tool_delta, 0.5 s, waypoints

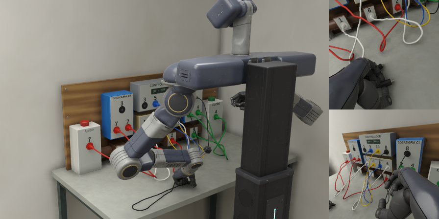R 365 505 1907, -57 68 -46, -76 -23 61, 13, tips 17 27 106, 17 67 107, 6 43 74, -10 40 66, -22 39 60. L 119 773 1599, 29 92 24, 63 0 -77, 4, tips 17 -32 106, 18 -59 108, 6 -43 74, -9 -41 66, -22 -39 60. Base. Camera 769, 0 26 97, 100 -1 0

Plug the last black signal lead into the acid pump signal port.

R499500500500500500499t500500499i500500500m500500500r500500499l501500500 L500500501500500500496t503475485i505525483m500500497r500500497l501500498 B500500501
